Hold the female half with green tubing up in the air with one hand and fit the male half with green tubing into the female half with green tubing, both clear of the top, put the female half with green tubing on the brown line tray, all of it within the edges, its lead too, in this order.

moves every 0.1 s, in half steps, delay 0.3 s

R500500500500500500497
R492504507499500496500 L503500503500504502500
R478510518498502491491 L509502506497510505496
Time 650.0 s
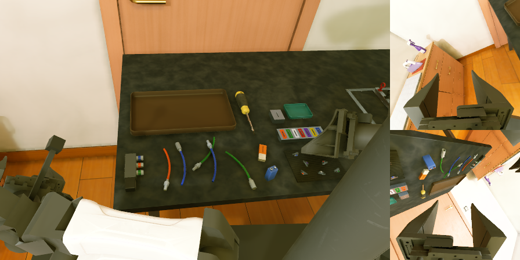C545 R576625362426542552434444451075 L422624344448544573576563516075

R460518534495502485500 L518504510495518511500
R446522552494502478492 L526504514492524517500
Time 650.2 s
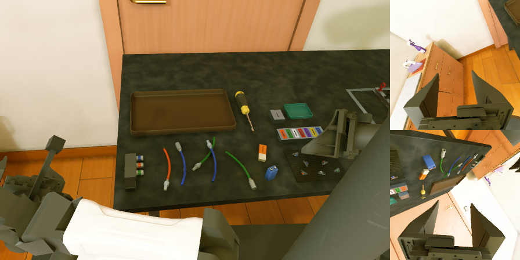C545 R576625362426542552434444451072 L422624344448544573576563516075

R435524564493502474500 L532506515491530521500
R428524568492504472492 L533510515491534521495
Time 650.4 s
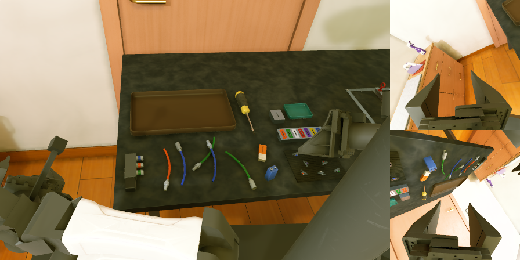C545 R573627364428546551431445452063 L423625344449544574575565512071

R422528567492504472500 L535510516491536521500
R423530563492504472492 L536508514491534523500
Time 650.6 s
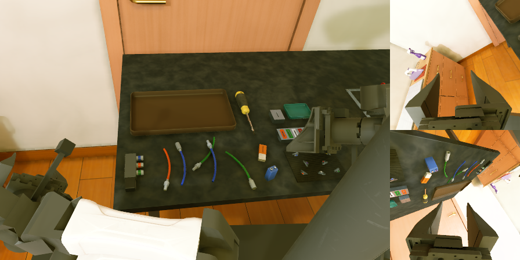C545 R567630369432554550427450454055 L426625346453543577571570504071

R421534561490502469500 L536506514491534523500
R422532559488502469492 L536506514491534523495
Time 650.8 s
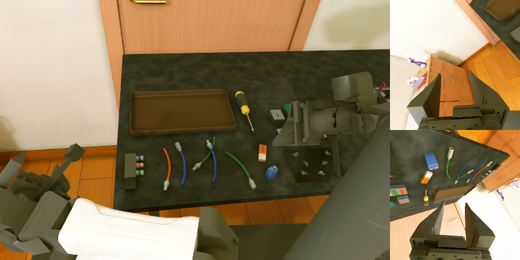C545 R560633375438561549421456457047 L429626347459543580566575494066

R422536559486504468500 L537504516491536523500
R424542559486504468495 L537498516491536525497
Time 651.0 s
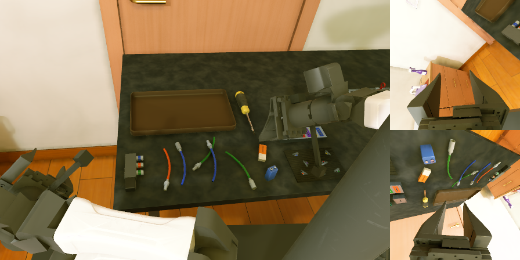C545 R551637383447570548416465459039 L433627348466543583557580482066

R426550556486504468500 L535496516491536525500
R432552551486504468500 L533498515491536525500
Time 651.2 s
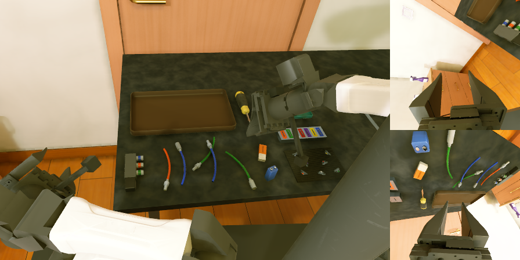C545 R545639388453575547413470460031 L436628349470544585551582475061

R442556539486504468500 L533504515491534525500
R454562533486504468500 L533506515491534525495
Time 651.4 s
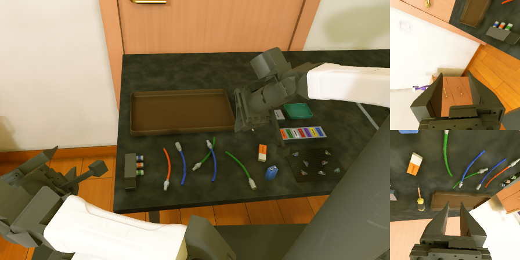C545 R538642394461581545410478462026 L439629351478545587541585467058

R466560523488502473500 L532504513491534525500
R476552515491502477500 L528502512490534527497
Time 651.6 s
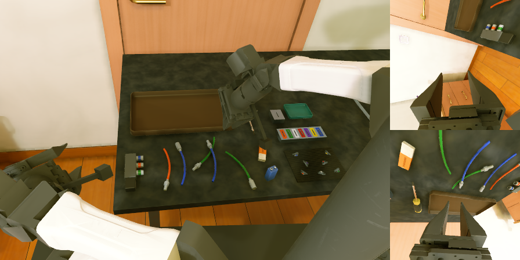C545 R531646400470586542408486464026 L443629353485546587531586460058

R486536507 L530502513490534527500
R493522503497502493500 L532504513490534527500
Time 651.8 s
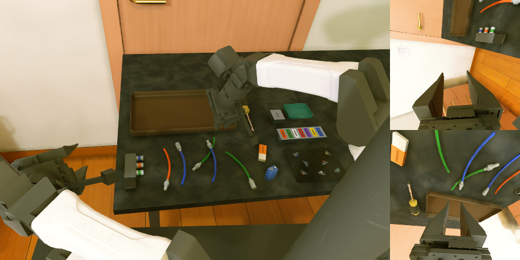C545 R527652403479589540406493466026 L447630354491548587520587454053

L532504513491532525500
L530504515493532525495
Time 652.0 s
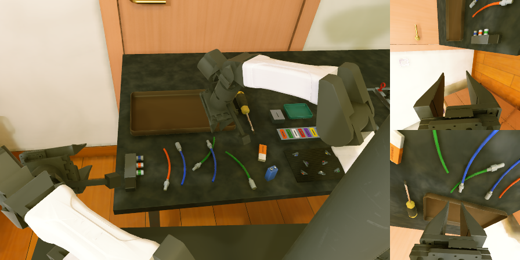C545 R524656405485592537406499466026 L451631355499552586504586448050

R498508498 L530502515492534527500
L532502515492534527497
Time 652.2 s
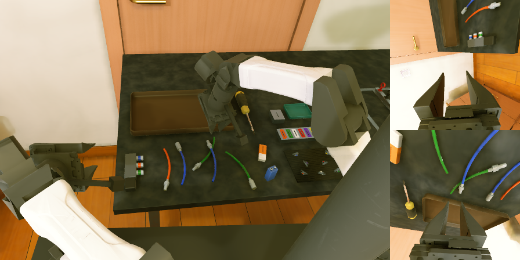C545 R524657405486592537406499466026 L454632357504555583492583445050

L534502514492534527500
L532506513491534525500
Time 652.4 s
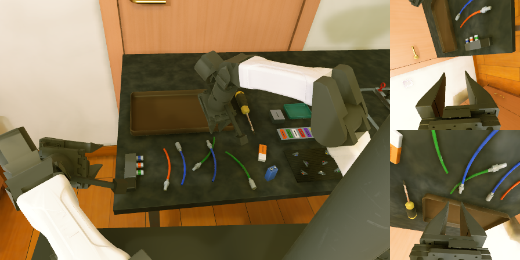C545 R524656405486592537406499466026 L456633358508557582483581445045

L530506513491534525500
L530504515491534525495
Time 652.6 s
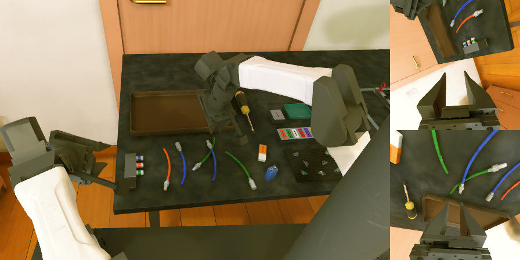C545 R524656405486592537406499466026 L460633359512561579470578445042

L530506513489534524500
L530508513489534524497
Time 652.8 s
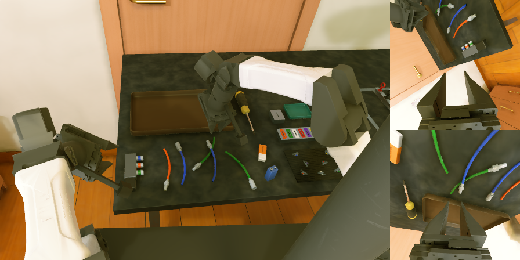C545 R524656405486592537406499466026 L463634360516564575457573447042

L530508511491534525500
L530508511491534523500
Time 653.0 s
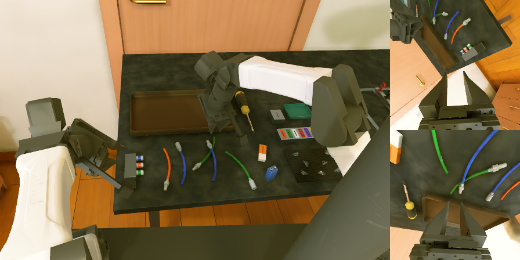C545 R524656405486592537406499466026 L466635362520568571446567450037

L528506512491532523500
L528506512489532524495
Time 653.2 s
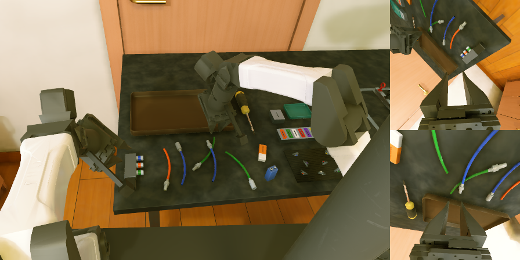C545 R524656405486592537406499466026 L469636363522572566435561454034

L528506512489532524500
L528506510491532523500
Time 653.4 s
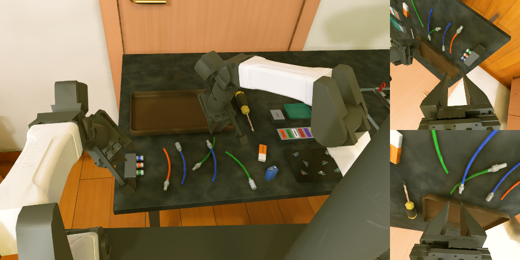C545 R524656405486592537406499466026 L472637364524576561426555461034

L525506509492528519500
L519504508492522517500
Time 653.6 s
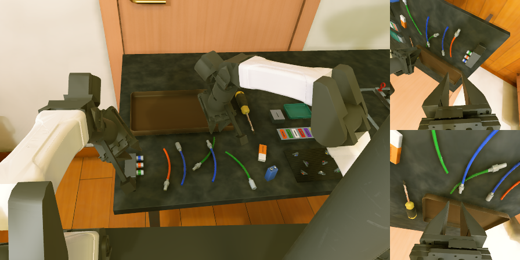C545 R524656405486592537406499466026 L475638365524580555418547467029

L511502506495514511500
hold
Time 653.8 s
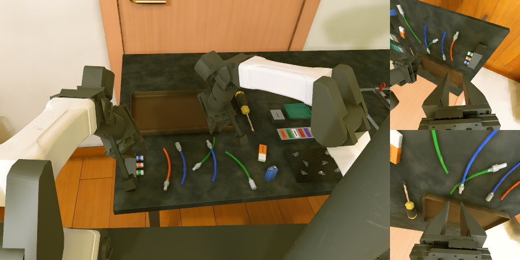C545 R524656405486592537406499466026 L478639366524583551412541474029

hold
R498510498 L500500502500502502500
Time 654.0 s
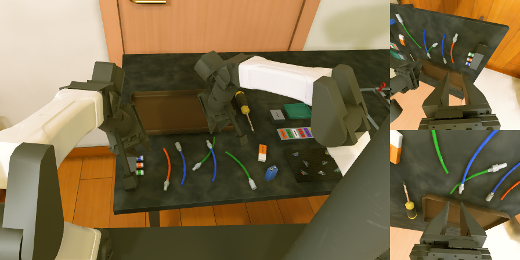C545 R524656405486592537406499466026 L480639367523585547409536479029

R495522493496502499500
R494536489494504499497 L500498502
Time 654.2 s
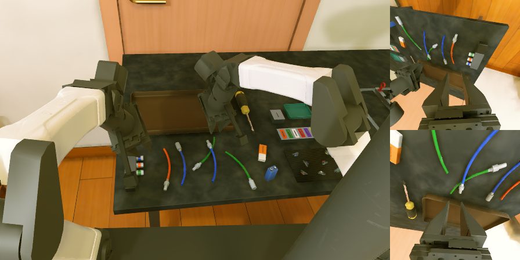C545 R524656405486592537406499466026 L480639367523585547409535480029

R488548487494506501500
R487552485494506501500
